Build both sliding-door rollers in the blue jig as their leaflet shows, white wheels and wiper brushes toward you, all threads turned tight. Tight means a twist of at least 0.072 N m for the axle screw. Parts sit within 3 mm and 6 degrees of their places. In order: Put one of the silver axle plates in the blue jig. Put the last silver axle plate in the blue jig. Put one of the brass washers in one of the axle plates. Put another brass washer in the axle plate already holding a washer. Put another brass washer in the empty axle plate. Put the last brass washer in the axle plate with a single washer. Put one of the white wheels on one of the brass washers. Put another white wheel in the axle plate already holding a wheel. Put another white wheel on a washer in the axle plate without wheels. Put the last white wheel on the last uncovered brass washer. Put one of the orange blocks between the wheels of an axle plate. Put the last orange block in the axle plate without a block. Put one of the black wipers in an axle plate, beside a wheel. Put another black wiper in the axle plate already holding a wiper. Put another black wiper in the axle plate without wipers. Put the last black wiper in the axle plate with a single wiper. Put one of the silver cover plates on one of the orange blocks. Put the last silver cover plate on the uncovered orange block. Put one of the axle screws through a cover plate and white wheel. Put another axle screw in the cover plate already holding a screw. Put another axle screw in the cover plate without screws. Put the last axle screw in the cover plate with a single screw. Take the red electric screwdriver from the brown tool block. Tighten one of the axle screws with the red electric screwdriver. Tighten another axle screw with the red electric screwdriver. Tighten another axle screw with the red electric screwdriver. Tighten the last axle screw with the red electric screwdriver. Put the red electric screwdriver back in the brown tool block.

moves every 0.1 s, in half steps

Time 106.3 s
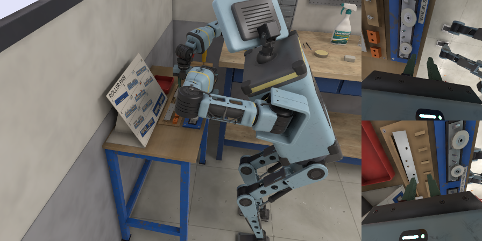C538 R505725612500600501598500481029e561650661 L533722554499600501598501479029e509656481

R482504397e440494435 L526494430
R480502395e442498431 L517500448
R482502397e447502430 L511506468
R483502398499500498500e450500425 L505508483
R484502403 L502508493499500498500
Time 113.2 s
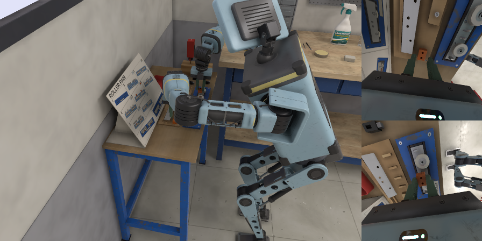C538 R529727616500600501598500480022e577650673 L495728556500600500598500479029e508664479

R500508500
R500508500
R500510500
R500510500
R500510500
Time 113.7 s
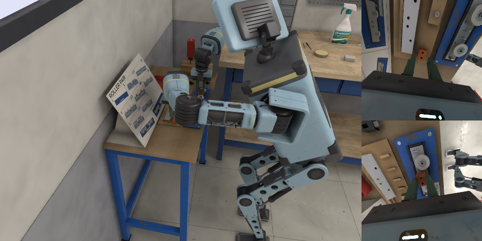C538 R529730616500600501598500480022e576652673 L495728556500600500598500479029e508664479

R500510500
R500510500
R500510500
R500510500
R500510500
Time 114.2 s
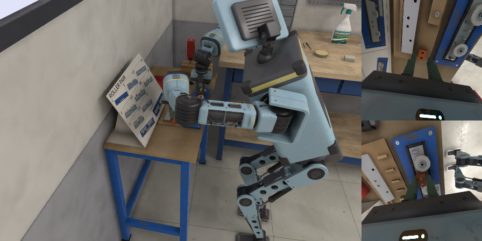C538 R529732616500600501598500480022e576653673 L495728556500600500598500479029e508664479

R500508500
hold
R500500500
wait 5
R500500500500500500510
R500500500500500500507
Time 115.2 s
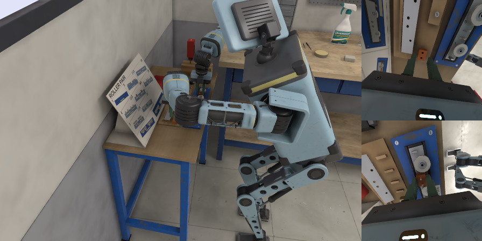C538 R529733616500600501598500480028e575653673 L495728556500600500598500479029e508664479

hold
hold
L500502500
R500494500 L501512502
R500490500 L501522502
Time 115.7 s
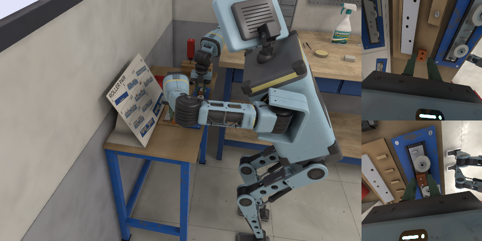C538 R529732616500600501598500480029e576653673 L495729556500600500598500479029e508664479

R498486501 L501524502
R498486504 L500522500
R496488508 L500516500
R494490512500504500515 L500510500
R491490517501514502500
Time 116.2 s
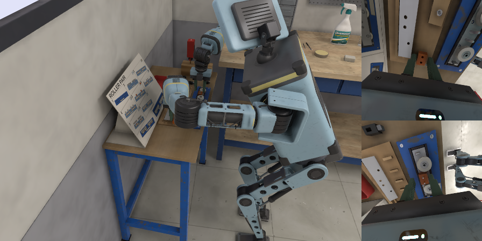C538 R528729618500600501597500477042e577652674 L495734556500600500598500479029e508667480

R489492524505526503500 L500502500500498500489
R485494532508540507500
R483496537508552507500
R481498543507556509500e511494504
R479500547507556512500e512502506
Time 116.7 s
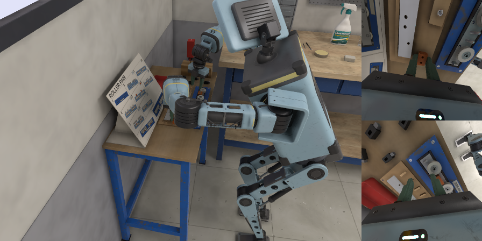C538 R524728627496600508582508443044e580651675 L495734556500600500598500480022e508667480

R478500549507556512500e514518512
R478498549506556513500 L500496500
R476498550506556513500 L500482500
R478498549504556515500 L503468500
R478500549504556515500 L508462504
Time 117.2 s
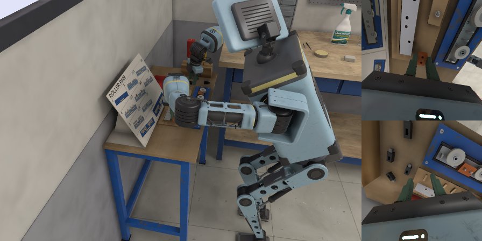C538 R518727640489598517542519411044e583655677 L496730556500600501598500480022e508665479

R479500550504556517500 L519464511
R476498550502556519500 L536470522500502500500
R478498549502554519500e508498504 L553478532
R478498549502554522500 L570486539
R478498546500554523500 L577492541
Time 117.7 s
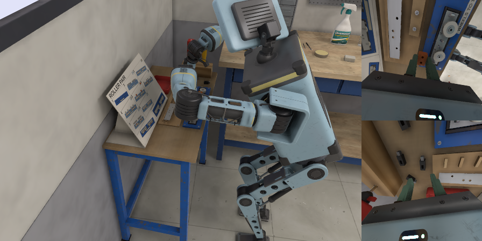C538 R511727654482595527483524404044e585656678 L509723563500600501598500479022e508661485

R481500543500554523500 L566498537
R481498541500554523500 L552502530
R483500534499552524500 L535506521
R485502530497552525500e504502502 L520510512
R487502526497552528500 L509510505e502498509
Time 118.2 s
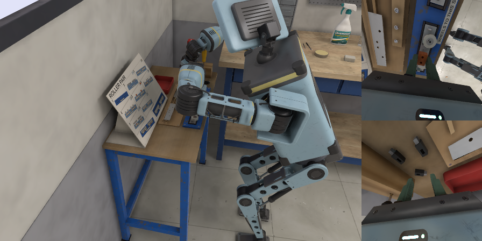C538 R507727663478591535440515422044e586658679 L519724569500600501598500479022e509661492

R491502520497548528500 L504510502
R493504513497538522500
R496508511498528514500
R496506508499514508500
R498506504
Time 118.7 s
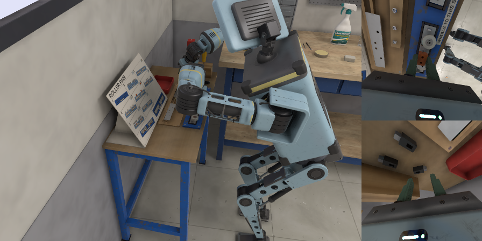C538 R505728667473587541417501444044e586659679 L520725570500600501598500479022e509661493

R498506501
hold
R500502500
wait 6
L500502500
L502504499
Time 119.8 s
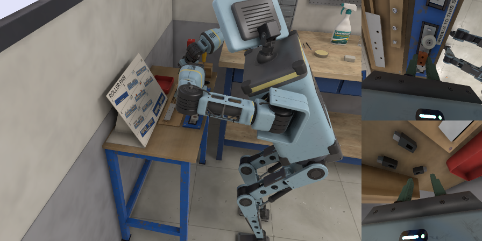C538 R505729667473587541417500444044e586660679 L519725570500600501598500479022e509661493

L503506500498500501500
L503506500
L501506502
L500508500
L500510500
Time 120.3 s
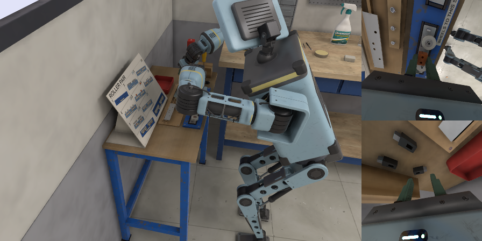C538 R505729667473587541417500444044e586660679 L520727570500600500598500479022e509662493

L500510500
L500510500
L500510500
L500510500
L499510498
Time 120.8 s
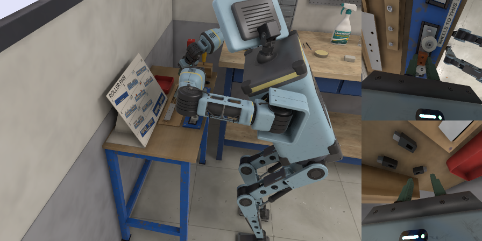C538 R505729667473587541417500444044e586660679 L520730570500600500598500479022e509663494

L499510498
L500510500
L500508500
hold
L500502500
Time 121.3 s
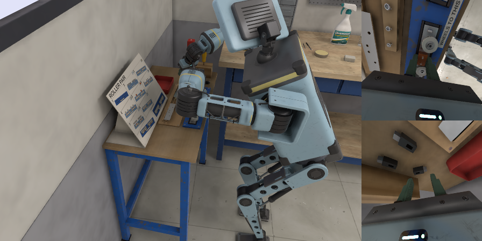C538 R505729667473587541417500444044e586660679 L520732570500600500598500479022e509665494

hold
hold
L500500500500500500510
L500500500500500500507
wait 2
R500502500 L500498500
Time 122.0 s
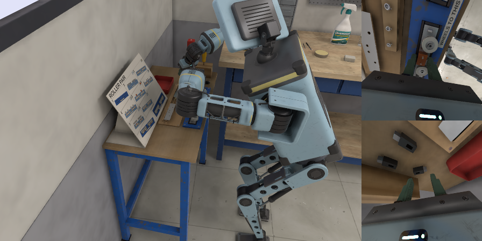C538 R505729667473587541417500444044e586660679 L520732570500600500598500479029e509665494

R503514500 L499486498
R503526500499502498500 L495474494
R503530500 L484466480
R499526498500502500500 L468464464
R500520500 L451466445
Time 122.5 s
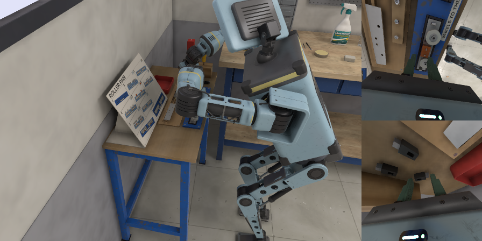C538 R506735667474588540417501445044e585662679 L516725565500600500598500479029e509661489

R500512500 L441466429500500500508
L435466422
R499502498500500500485 L435468422
R500500500 L432468421499500498500
R500500500e498500501 L434468424e510484433
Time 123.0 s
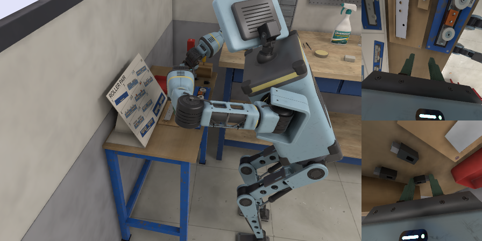C538 R505737667474587541416501445037e584663679 L501717547500600500598500479037e509658468

Re496498498 L442472431
L450478440500498500500
L461488454
R500498500 L472498468
R500486500 L483506483
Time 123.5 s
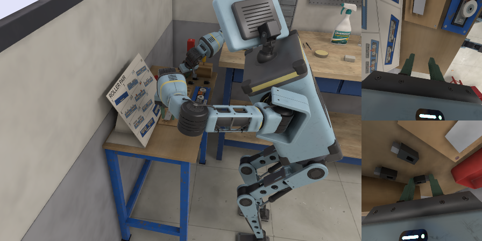C538 R506737667474588541416501445036e584663679 L488712531500600501598500480037e512657457

R500474500 L493508491
R500462497
R501456492 L500502500
R502460483
R503470472500498500500
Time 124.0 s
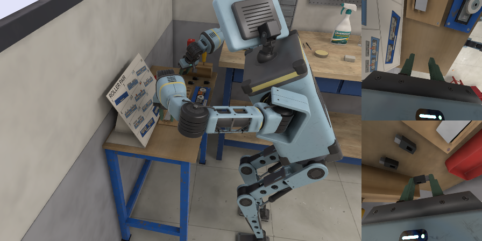C538 R506727665474588541416500445036e585660679 L486713529500600500598500480037e512657456

R502478458502488499500e493484495
R502486442502474499500e493488495
R503494426500458500500e498494497
R503498413500448500500e500496500
R505500407500442500500e495498497
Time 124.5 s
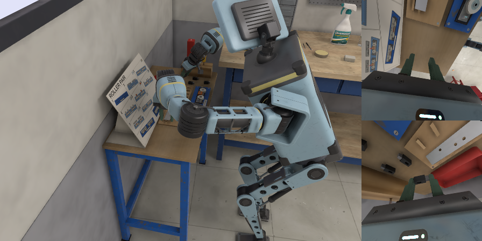C538 R507724648464587532435501424036e584657678 L486713530500600500598500480037e512658456

R503500405500442500500e492498496
R505500404499442498500e487496493
R507500403499442498500e481494489
R507500403500442500500e477494488
R507500403498442501500e476492486
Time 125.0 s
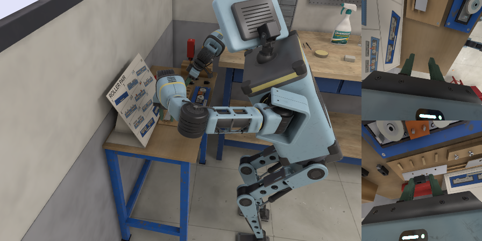C538 R508724623453588510484502401036e580656676 L486713530500600500598500480037e512658456

R508500401498442501500
R509500403500442500500
R509500403499444498500
R509500403499444498500e459486471
R512500403500442500500
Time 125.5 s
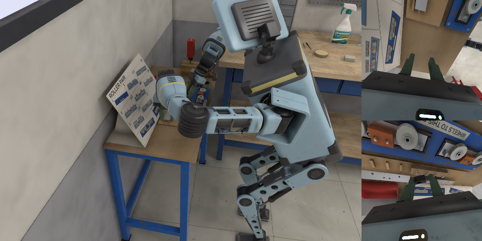C538 R511724599455588486531501405036e571654670 L486713530500600500598500480037e512658456

R512500403500442500500
R512500403499442498500
R512500406497442500500e453492458
R513500408498442501500
R513498410500442500500
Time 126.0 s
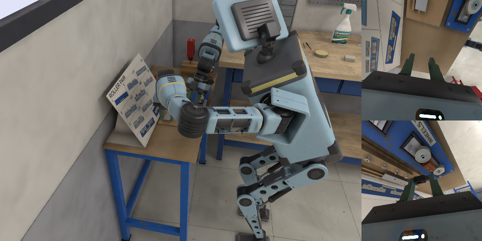C538 R514724573469588465576501435036e558652659 L486713530500600500598500480037e512658456

R513500420500444500500
R512502434500446500500
R510508451497456500500
R507510467497468500500
R504512479500484500500e485506481
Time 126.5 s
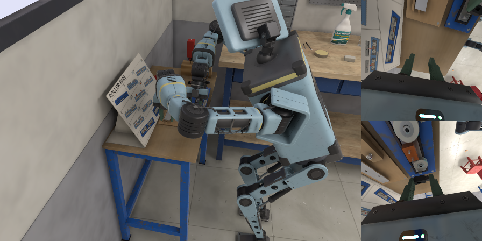C538 R518725555489588454597500476036e550656650 L486713529500600500598500480037e512658456

R501514489
R499512496
R500508500
hold
R500502500
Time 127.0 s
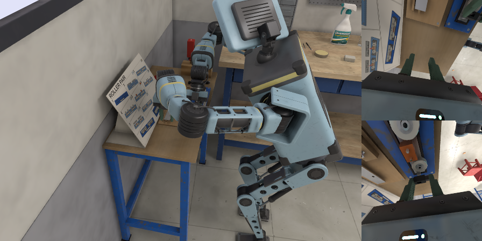C538 R518728553491588454598500480036e548657648 L486713530500600500598500480037e512657456

hold
R500500500
hold
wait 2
R500500500498498501500
R502502499494496502500
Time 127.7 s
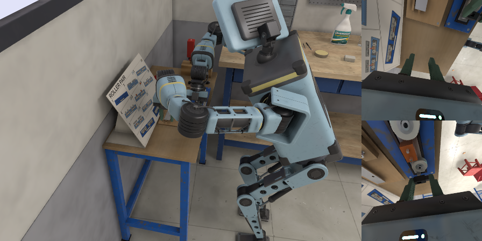C538 R518728553491588453598500481036e548657648 L486713529500600500598500480037e512657456

R502506499490496503500
R502508499
R500506500
R499508498
R499510498
